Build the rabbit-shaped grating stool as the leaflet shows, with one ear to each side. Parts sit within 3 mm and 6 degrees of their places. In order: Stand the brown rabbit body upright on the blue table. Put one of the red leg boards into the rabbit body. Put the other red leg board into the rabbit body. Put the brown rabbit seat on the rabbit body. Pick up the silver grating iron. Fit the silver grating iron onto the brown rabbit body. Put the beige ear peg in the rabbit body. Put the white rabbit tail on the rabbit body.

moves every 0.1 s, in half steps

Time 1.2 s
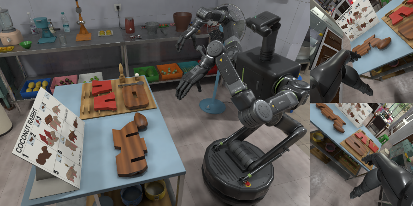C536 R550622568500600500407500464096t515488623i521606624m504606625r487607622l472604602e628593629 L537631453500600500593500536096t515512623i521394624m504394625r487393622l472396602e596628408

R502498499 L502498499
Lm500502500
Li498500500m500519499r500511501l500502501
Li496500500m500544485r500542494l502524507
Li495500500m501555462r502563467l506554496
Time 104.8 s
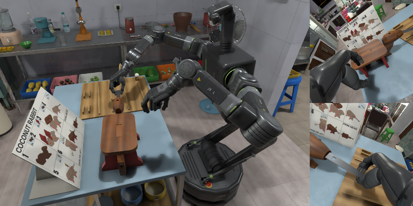C536 R444661503503595470401499485014t514531624i523561625m505561625r490543556l478542550e503606591 L498628420491599511598507519052t515487624i524419625m507420625r490460566l478460559e582614373

R503462498534500505500
R503464493532500506500t504524491i498488496m500489496
R502468492529500506500
R503476489521500504500
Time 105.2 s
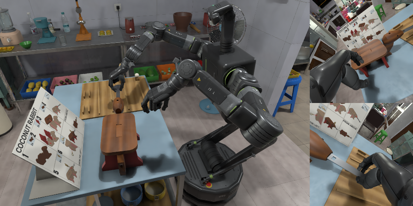C536 R444655503500600491401498485014t514532624i523561625m506561626r490543556l478542550e503598583 L498628420491599511598507519052t515487624i524419625m507420625r490460566l478460559e582614373

R504484491
R503492493
R502494499500500500500 L502496503
hold
hold
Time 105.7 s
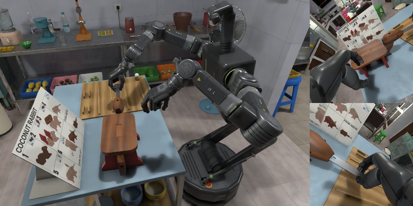C536 R444654501500600496401499485014t514532624i523561625m506561626r490543556l478542550e502596579 L498628420491599511598507519052t515487624i524419625m507420625r490460566l478460559e582614373

hold
R506496494501500502500
R508496486500502504500
R511496475502502503500
R510496466
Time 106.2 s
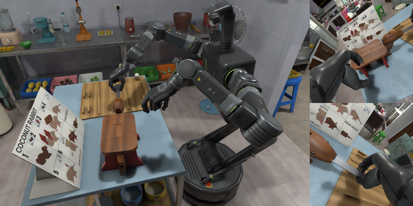C536 R445654498498600496401497486014t515532624i523561625m506561626r490543556l478542550e502596577 L498628420491599511598507519052t515487624i524419625m507420625r490460566l478460559e582614373

R510494459501500502500
R508496455e495496454
R510496454e497494453
R509496457500500500500e498496454
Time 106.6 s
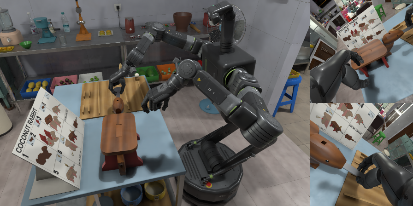C536 R446653490497600497401497486014t515532624i523561625m506561626r490543556l478542550e501595569 L498628419491599511598507519052t515487624i524419625m507420625r490460566l478460559e582614373

R508496463
R506496471
R505496478
R505496485
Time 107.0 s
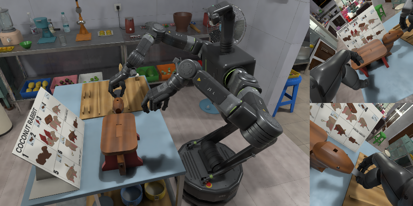C536 R447653483497600497401497486014t515532624i523561625m506561626r490543556l478542550e501595563 L498628420491599511598507519052t515487624i524419625m507420625r490460566l478460559e582614373

hold
hold
hold
Rm500488494
hold
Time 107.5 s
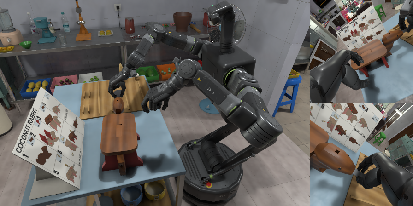C536 R447653482497600497401497486014t514532624i523561625m506561626r490543556l478542550e501595562 L498628420491599511598507519052t515487624i524419625m507420625r490460566l478460559e582614373

R503498501t502512496i499494498m500494497
R503498501t500501500i500501500m499500500
Rt500499500m499501500
Rt500499500i500502500m499502500
Rt500499500i500502500m500502500
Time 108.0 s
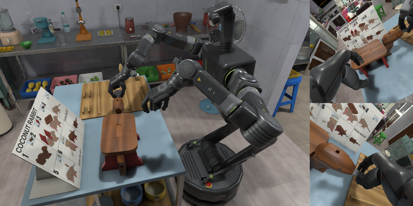C536 R447653482497600497401497486019t514529624i523563626m506563626r490543556l478542550e501595562 L498628420491599511598507519052t515487624i524419625m507420625r490460566l478460559e582614373

Rt500498500i500503500m500503500
Rt501492500i500508500m500508500r500499502l500499503
Rt501487500i500512500m500513500r500498506
Rt501484500i500516500m500516500r500499505l501498506
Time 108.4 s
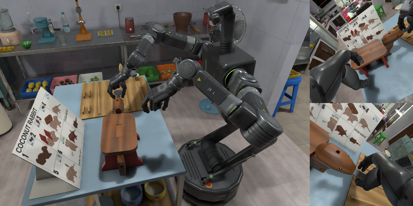C536 R448653482497600497401497485029t514525624i523569626m506569626r490542557l478541552e501595562 L498628420491599511598507519052t515487624i524419625m507420625r490460566l478460559e582614373

Rt500488500i500512500m500512499r500499503l500499503
Rt500493500r500500502
Rr500500502l500500502
Rr500500502
